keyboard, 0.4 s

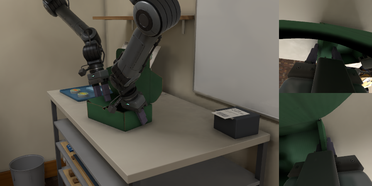R 4 400 1097, 33 88 34, 72 0 -70, 13. L -161 351 1234, 21 96 -18, 69 -28 -67, 47. Base. Camera 422, 0 25 97, 100 1 0

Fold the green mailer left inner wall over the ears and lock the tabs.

R> x9 L> d2 f11 w5 i10 q1 l2 x7
